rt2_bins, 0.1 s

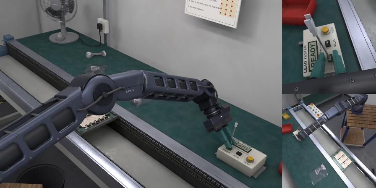R 963 518 72, 50 -50 -71, -71 -71 1, 20. Camera 628 -466 853, -1 86 -51, 100 3 3

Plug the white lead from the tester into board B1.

0 128 128 128 128 128 128 209
